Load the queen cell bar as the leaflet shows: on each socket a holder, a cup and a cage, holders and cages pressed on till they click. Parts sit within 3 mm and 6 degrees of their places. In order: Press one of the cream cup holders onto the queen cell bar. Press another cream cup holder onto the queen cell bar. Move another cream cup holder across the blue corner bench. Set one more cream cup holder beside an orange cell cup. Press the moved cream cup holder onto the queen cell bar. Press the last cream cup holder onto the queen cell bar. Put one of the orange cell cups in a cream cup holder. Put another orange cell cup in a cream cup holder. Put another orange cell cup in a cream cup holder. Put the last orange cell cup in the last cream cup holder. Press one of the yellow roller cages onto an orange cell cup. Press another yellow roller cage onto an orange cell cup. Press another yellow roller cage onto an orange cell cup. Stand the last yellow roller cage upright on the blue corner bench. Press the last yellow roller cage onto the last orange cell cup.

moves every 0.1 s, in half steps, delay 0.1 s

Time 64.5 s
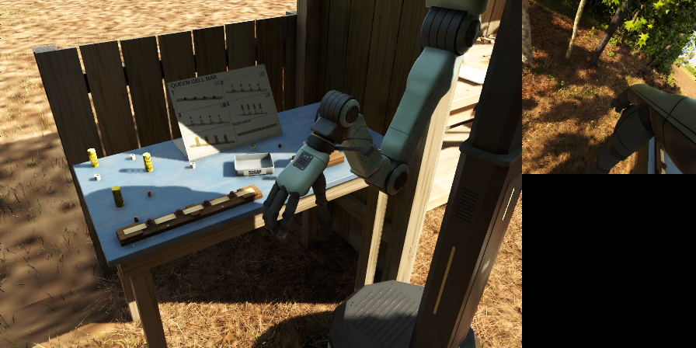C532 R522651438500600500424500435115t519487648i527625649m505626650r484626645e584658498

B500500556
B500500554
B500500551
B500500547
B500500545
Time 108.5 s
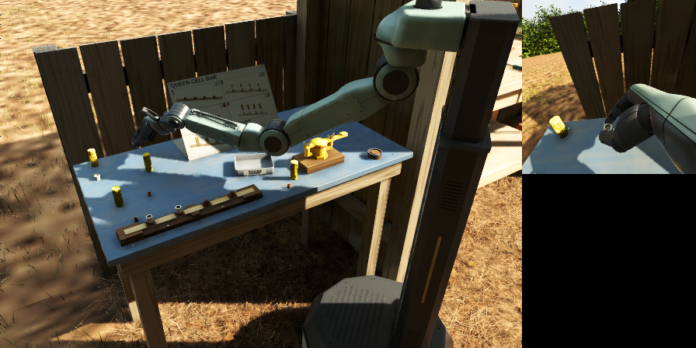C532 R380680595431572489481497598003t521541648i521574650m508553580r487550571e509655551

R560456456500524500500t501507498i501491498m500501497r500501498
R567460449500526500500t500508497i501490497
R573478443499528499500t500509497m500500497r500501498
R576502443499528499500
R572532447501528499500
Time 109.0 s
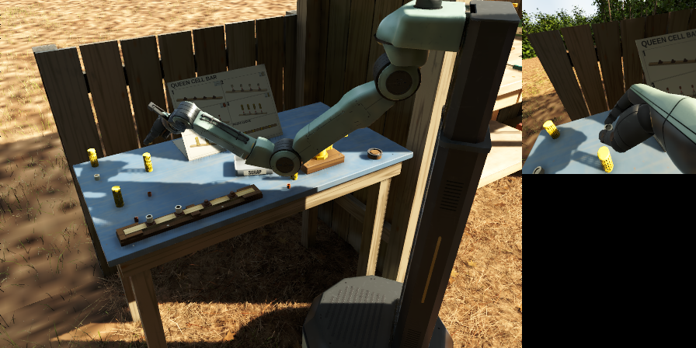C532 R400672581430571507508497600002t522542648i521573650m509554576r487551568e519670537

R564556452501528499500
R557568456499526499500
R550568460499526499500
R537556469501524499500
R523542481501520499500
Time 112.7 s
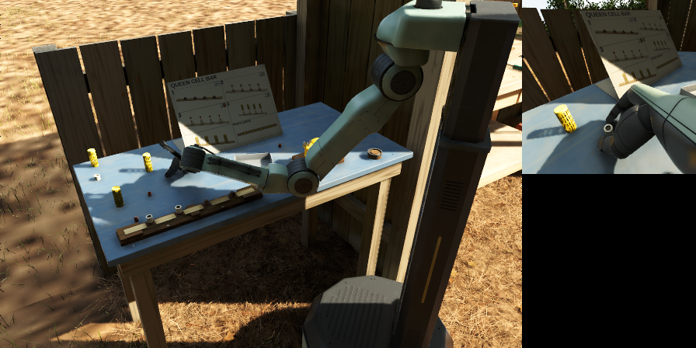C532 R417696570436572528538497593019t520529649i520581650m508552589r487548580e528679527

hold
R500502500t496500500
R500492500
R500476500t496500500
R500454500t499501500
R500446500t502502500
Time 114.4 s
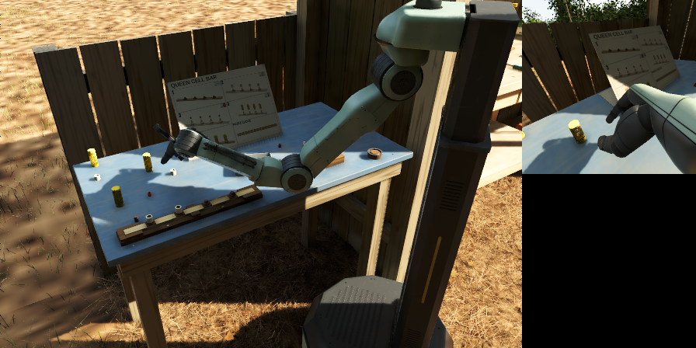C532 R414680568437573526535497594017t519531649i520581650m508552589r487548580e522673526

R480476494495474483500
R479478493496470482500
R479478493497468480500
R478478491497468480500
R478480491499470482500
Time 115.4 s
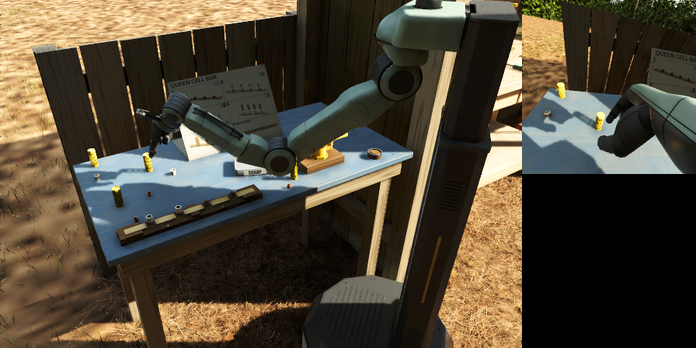C532 R403670563461592497483496598017t519531649i520581650m508552589r487548580e510661532

R475482488506470483500
R473484490507470482500
R472482491507470482500
R473482492509470483500
R473482492510470485500
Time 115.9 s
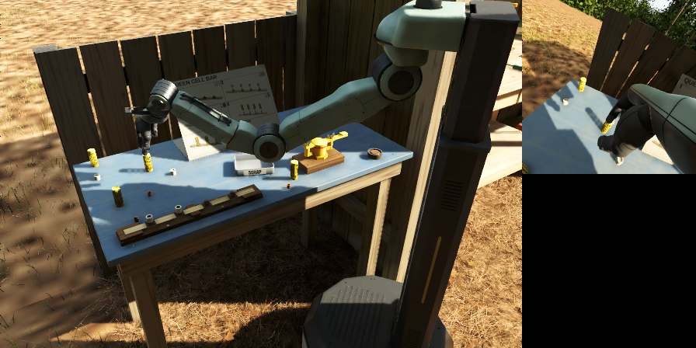C532 R397666560481598494454497589017t519531649i520581650m508552589r487548580e503649534

R473484492512470486500
R473482492513472485500
R473482492513472485500
R472482494513470487500
R473484492514470489500
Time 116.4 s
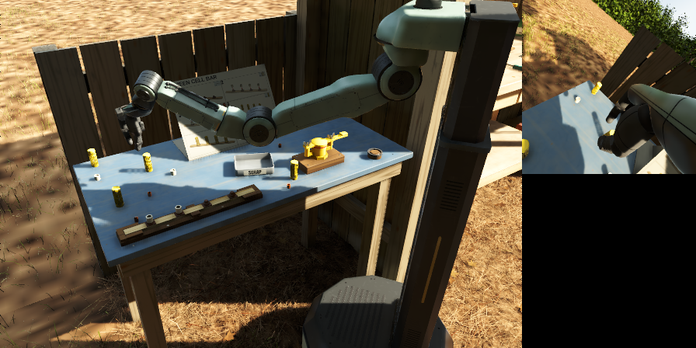C532 R390661558498600502431497572017t519531649i520581650m508552589r487548580e496635534

R473484492516470490500
R473484495516470490500
R473484495517470492500
R473484495518470493500
R473486495518470493500
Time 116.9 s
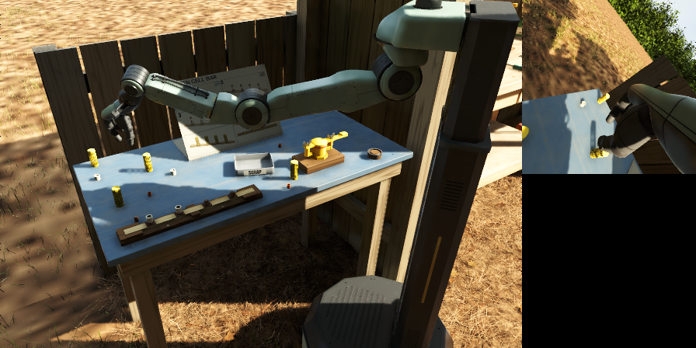C532 R383657557506598518413497548017t519531649i520581650m508552589r487548580e491621533

R475486497518470493500
R476484498518470496500
R476484498518470496500
R476486498520470497500
R476486498518470499500
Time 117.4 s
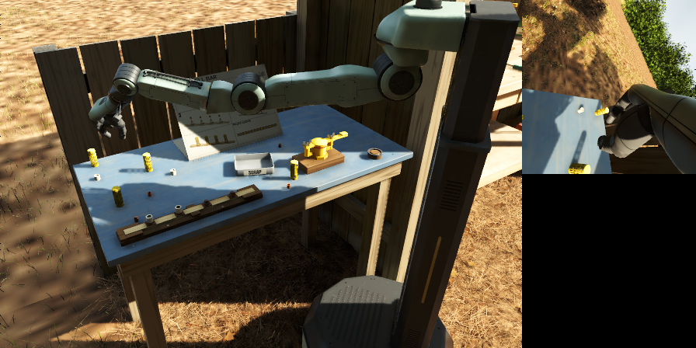C532 R376652557505593537402497520017t519531649i520581650m508552589r487548580e489608532

R476488498518470499500
R476484501520470500500
R476486501520470503500
R476488501520470503500
R477488502520470503500
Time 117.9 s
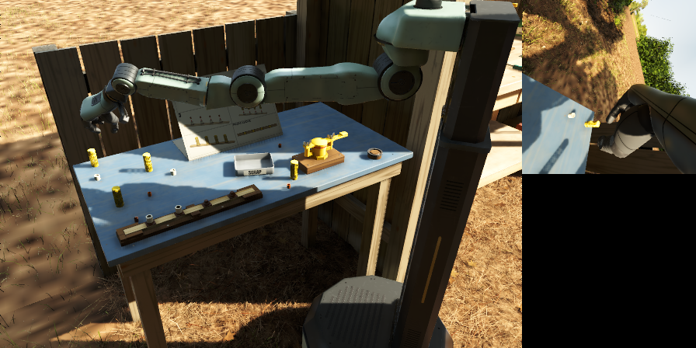C532 R369648558492584554400497491017t519531649i520581650m508552589r487548580e489606531

R480486503520470506500
R480488503518470507500
R479488504518470507500
R480488505518470507500
R480490505517470509500
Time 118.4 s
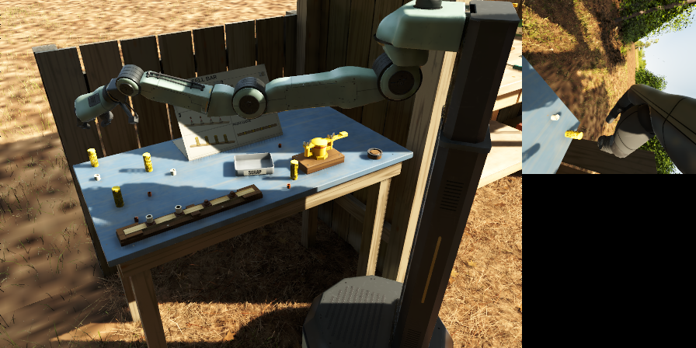C532 R362644559471571564408496462017t519531649i520581650m508552589r487548580e490615533

R477486505517470512500
R479488507517470512500
R482488507515470513500
R486492505514472512500
R490496507513476510500
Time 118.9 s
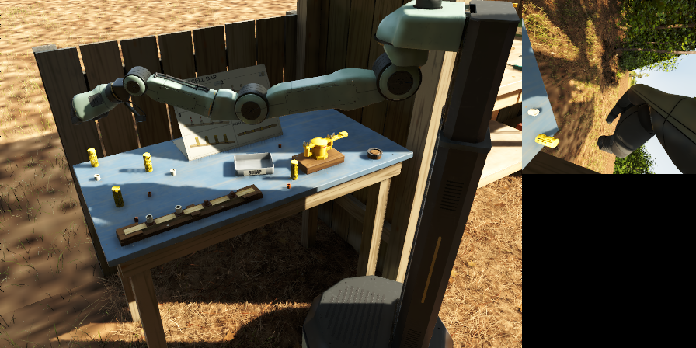C532 R355640560444555562425497434017t519531649i520581650m508552589r487548580e492622539

R496496504507486507500
hold
R500500500
hold
R500500500
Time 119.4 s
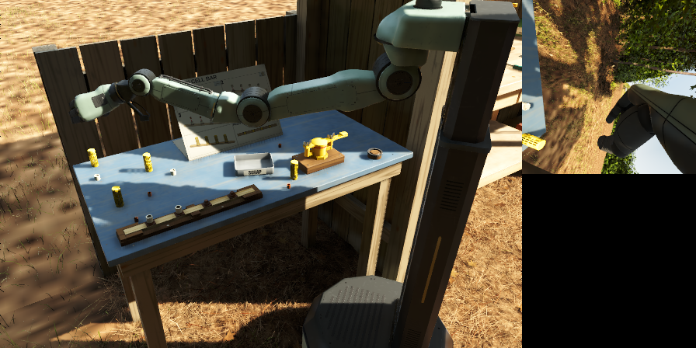C532 R353639561437550559431497428017t519531649i520581650m508552589r487548580e493624541

R500506500e500506500
R500516500e500516500
R500526500e500528500
R500536500e500538500
R500544500e501544501
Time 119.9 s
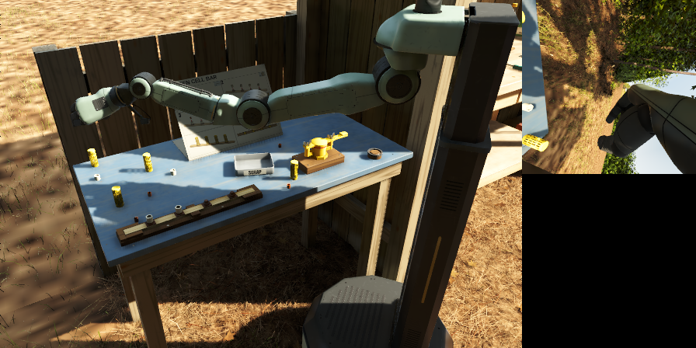C532 R353643561437550559431497428017t519531649i520581650m508552589r487548580e493630541

R500552500e501546501
R500550500e501546501
R500546500e501544501
R500538500e500540500
R500538500e500540500
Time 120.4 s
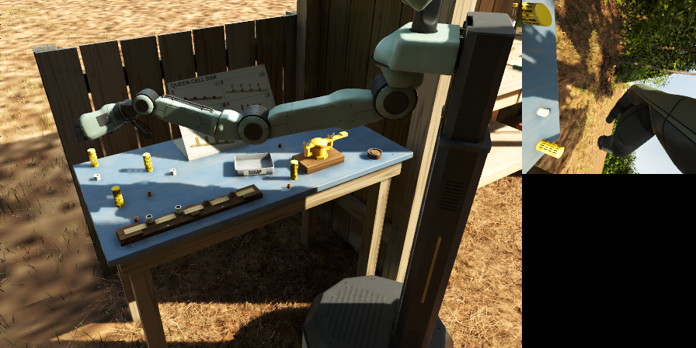C532 R353656561437550559431497428017t519531649i520581650m508552589r487548580e493640541

R500542500e500544500
R500544500e501544501
R500540500e500542500
R500542500e501542501
R500542500e501542501
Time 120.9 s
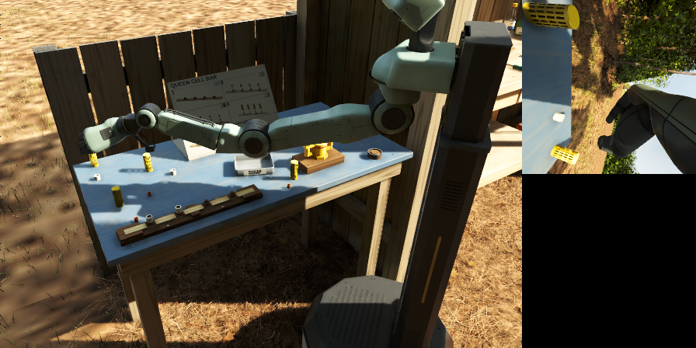C532 R353667561437550559431497428017t519531649i520581650m508552589r487548580e493652541

R500540500e501542501
R500540500e501542501
R500540500e501542501
R500542500e501544501
R500544500e501544501
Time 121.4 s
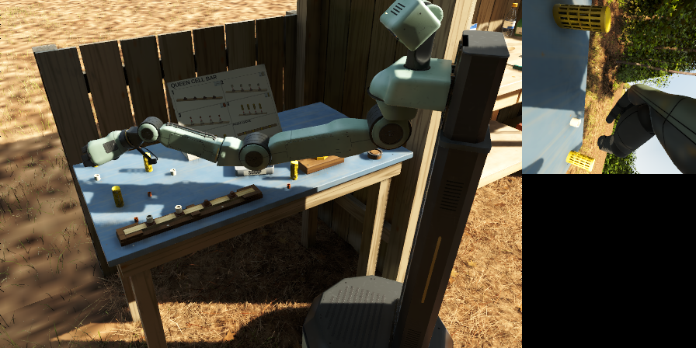C532 R353679561437550559431497428017t519531649i520581650m508552589r487548580e493663541

R500540500e501542501
R500532500e499538501
R500520500e499528501
hold
R501502501
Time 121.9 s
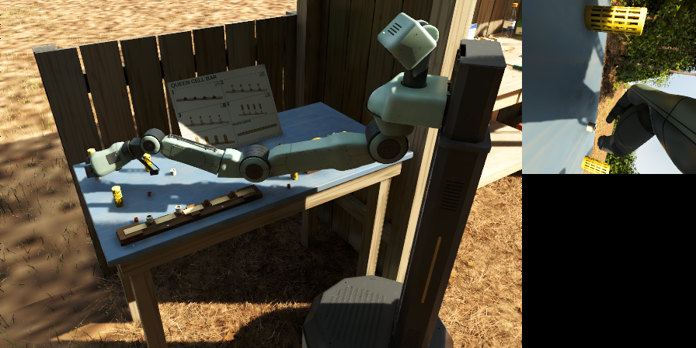C532 R353689561437550559431497428017t519531649i520581650m508552589r487548580e492674541

hold
hold
hold
R497506503
R493512507500498500500
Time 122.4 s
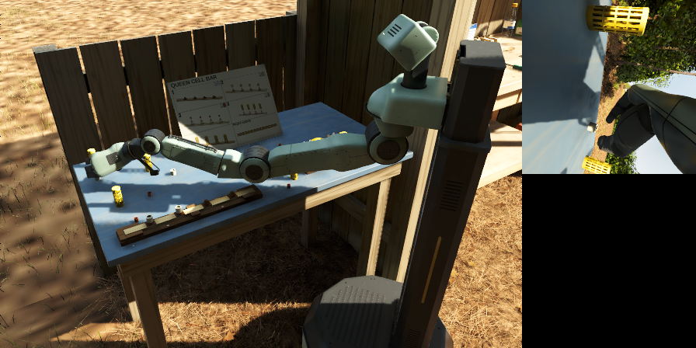C532 R353689561437550559431497428017t519531649i520581650m508552589r487548580e493674541

R491520508
R494524506
R497524503
R499520501
R500516500
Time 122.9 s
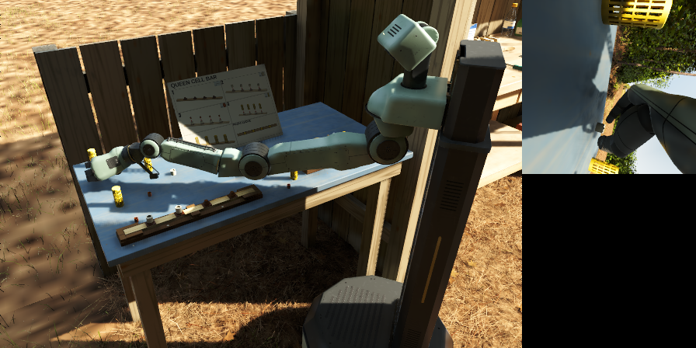C532 R352694562436550559431497428017t519531649i520581650m508552589r487548580e492672542

R500508500
hold
R500500500
Rt500502500i500498500
Rt500506500i500495500
hold
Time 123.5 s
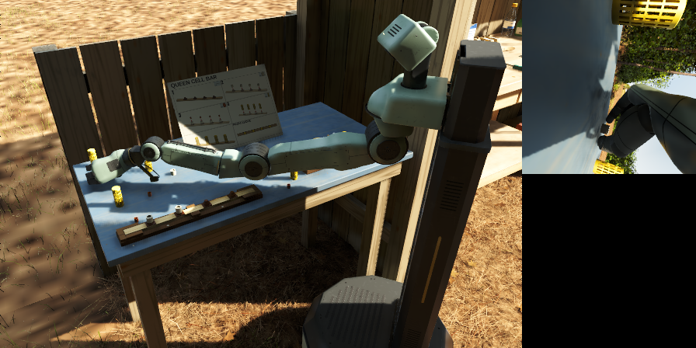C532 R351696562436550559431497428016t519531649i520581650m508552589r487548580e492672542

Rt500505500i501494500
Rt500505500i501494500
Rt500505500i501494500
Rt500505500i500494500
Rt500503499i500496499
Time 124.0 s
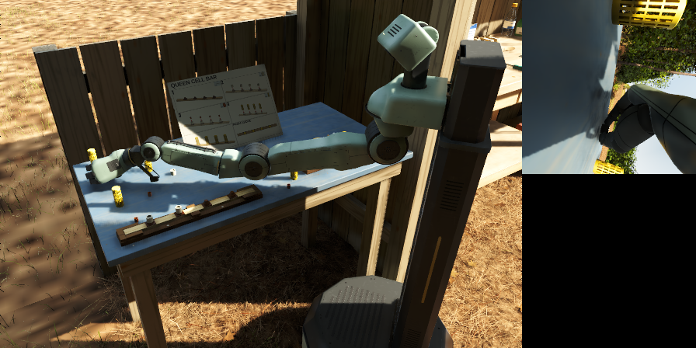C532 R351696562436550559431497427005t519538649i521574651m508552589r487548580e492672542

Rt501507497i501493497m500500498r500500498
Rt501510496i502490496m500500496r500500496
hold
Rt501510497m500500496r500500496
Ri501490497m500500496r500500497
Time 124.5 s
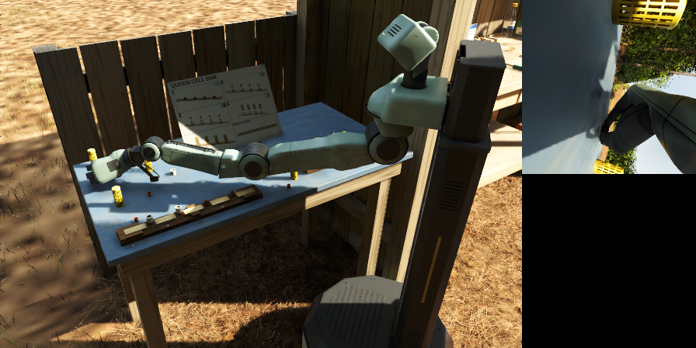C532 R351696562436550559431497427004t519539648i521572650m508552586r487548576e492672542

Rm500500496r500500497
Rm500500496r500501497
hold
R500494500m500500496r500501497
R500486500
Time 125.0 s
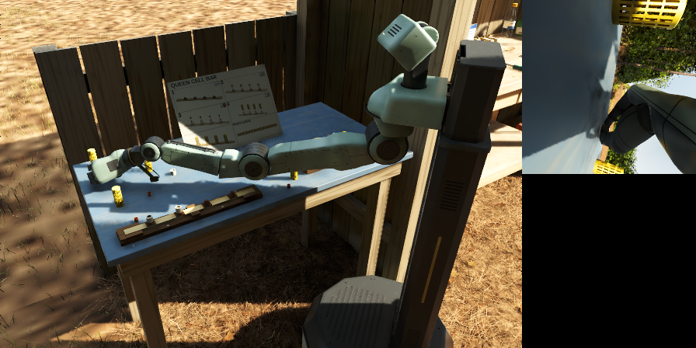C532 R351697562436550559431497427003t519540648i521572650m508553580r487549572e492672542

R500476500m500501497r500501497
R500472500
R500468500
R501468501m500501499r499501499
R501478501
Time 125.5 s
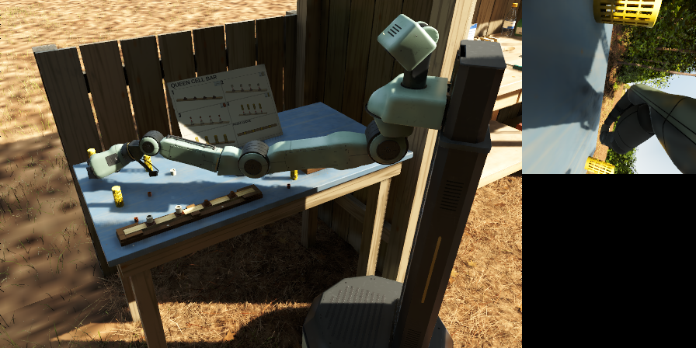C532 R351690562436550559431497427004t519540648i521572650m508554577r487551568e492670542

hold
hold
hold
hold
R500494500e500494500
R500486500e500486500
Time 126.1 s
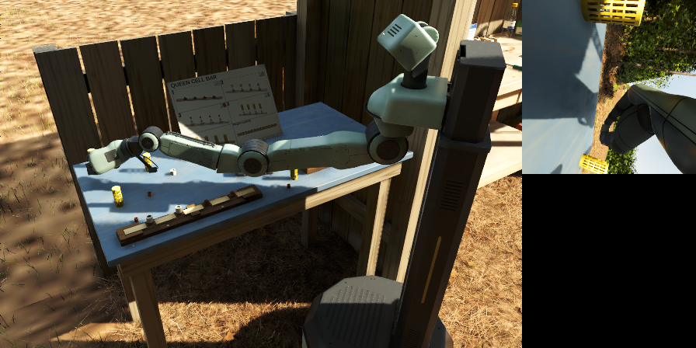C532 R352687562436550559431497427004t519540648i521572650m508554576r486551567e491669542

R500476500e500476500
R501468499e500468500
R500460500e500460500
R500454500e500458500
R500452500e500460500
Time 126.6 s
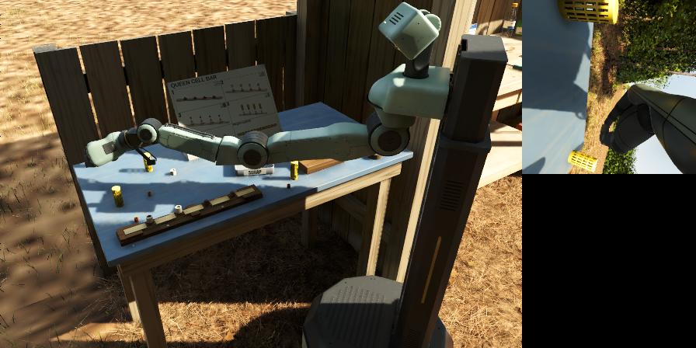C532 R351677562436550559431497427004t519540648i521572650m508554576r486551567e491659542

R500460500e500464500
R500468500e501466499
R500468500e500466500
R500468500e500468500
R500470500e503470500
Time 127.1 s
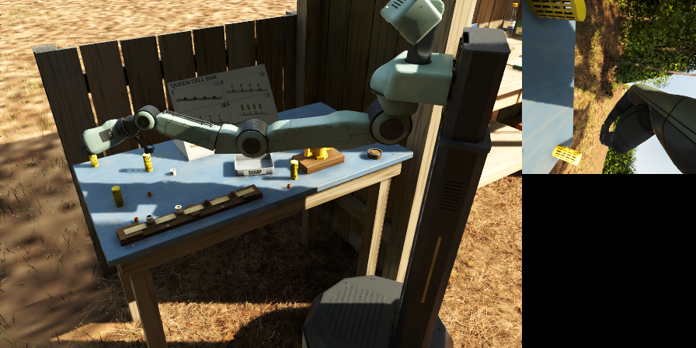C532 R351668562436550559431497427004t519540648i521572650m508554576r486551567e491651542

R500468500e503468500
R500466500e500466500
R501468501e500470500
R501470501e501472499
R500468500e500468500
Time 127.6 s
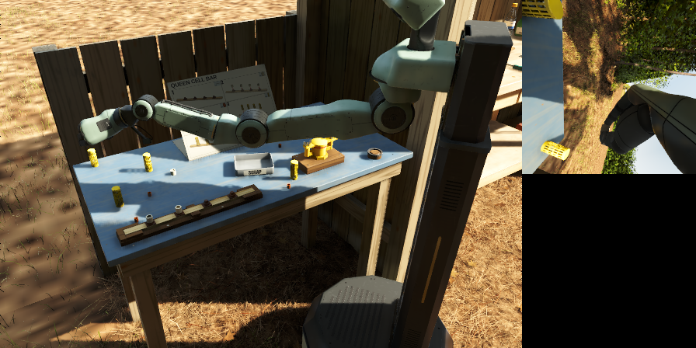C532 R352659562436550559431497428004t519540648i521572650m508554576r486551567e491642542

R500468500e500468500
R501468499e501468499
R500464500e501464499
R500464500e500464500
R500464500e500464500
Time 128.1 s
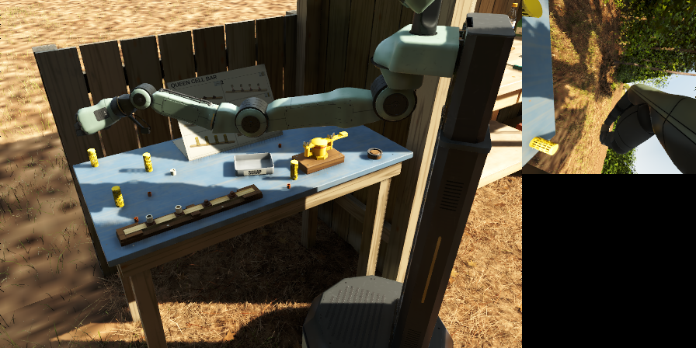C532 R351650562436550559431497427004t519540648i521572650m508554576r486551567e491633542

R500464500e500464500
R500464500e500466500
R500470500e503468500
R500466500e500464500
R500462500e500464500
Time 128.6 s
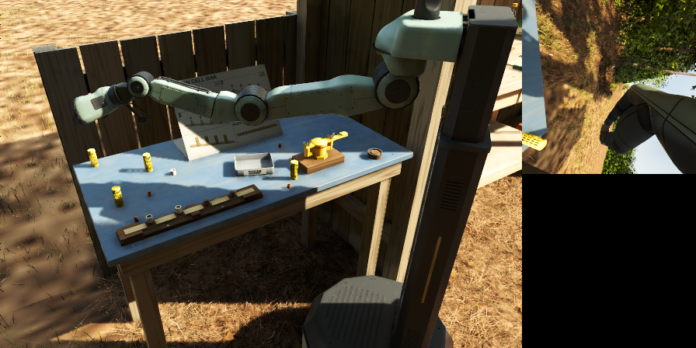C532 R351641562436550559431497427004t519540648i521572650m508554576r486551567e491623542

R500466500e500468500
R500472500e503470500
R500468500e501468499
R501466501e500468500
R501466501e500468500
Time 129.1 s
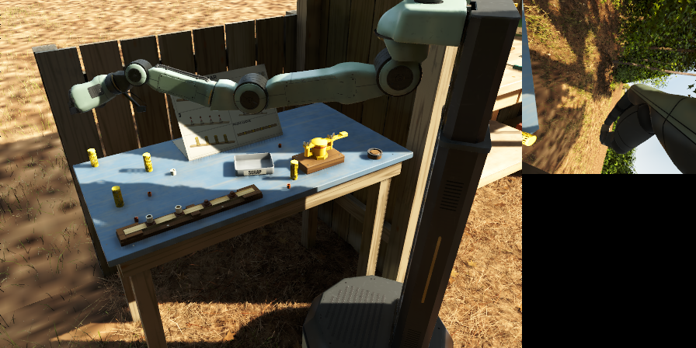C532 R351630562436550559431497427004t519540648i521572650m508554576r486551567e491612542

R500470500e500468500
R500478500e501472499
R500488500e501482499
Re501492499
hold
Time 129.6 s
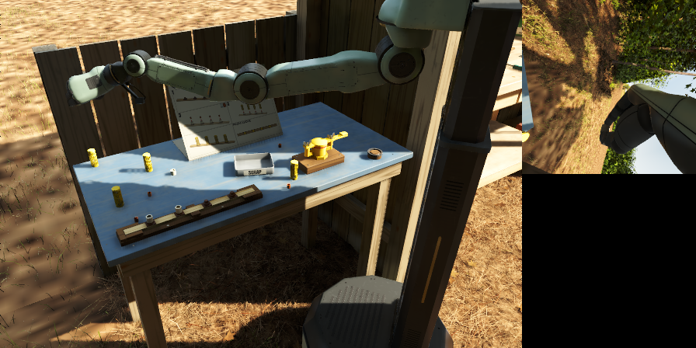C532 R352625562436550559431497428004t519540648i521572650m508554576r486551567e491606542

R500498500
hold
hold
R514512492500490500500
R529528483500478500500
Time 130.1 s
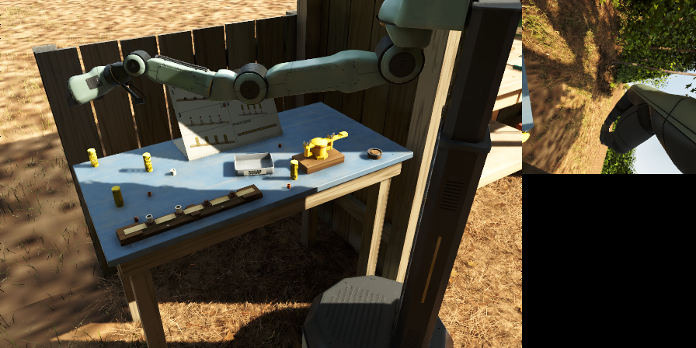C532 R352625562435550558432497427004t519540648i521572650m508555576r486551567e491606542

R540544478500472500500
R550550471500470500500
R559562466500468500500
R566568461500466500500
R569572459500464500500
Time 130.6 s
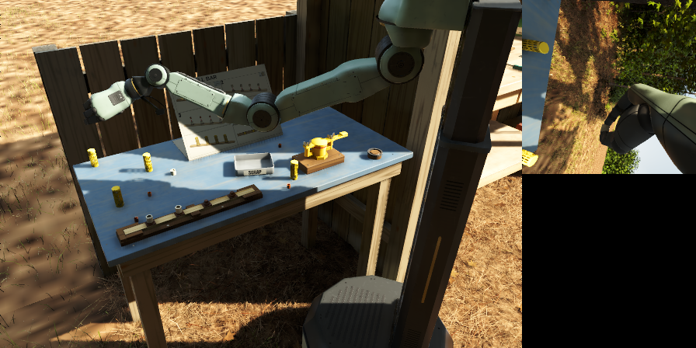C532 R365639553422549538454497411004t519540648i521572650m508555576r486551567e500630545

R569574459499464499500
R569574459499464499500
R567572457499462499500
R566574459499462499500
R567574460500464500500
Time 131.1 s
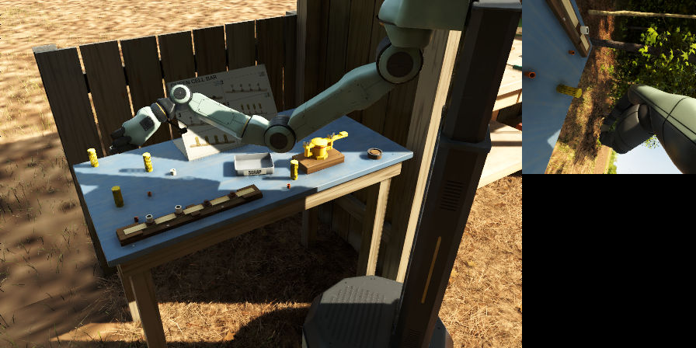C532 R383659540414550510487497401004t519540648i521572650m508555576r486551567e513650547

R567574457500464500500
R567572457499464499500
R566574459499462499500
R564576460499462499500
R559572463500464497500
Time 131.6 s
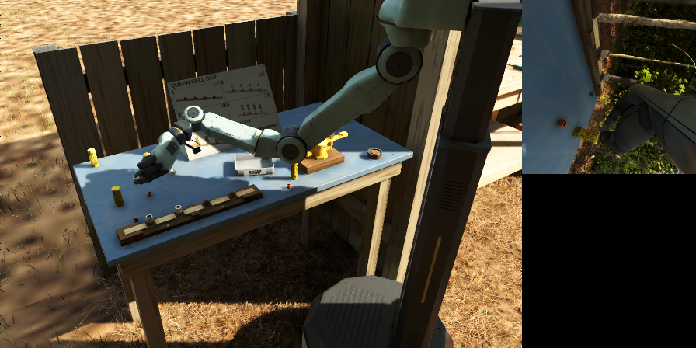C532 R401679527415549481521497402004t519540648i521572650m508555576r486551567e523660547

R544560471500468497500
R529542481500474500500
R514524492500482500500
R506510497
R501502499
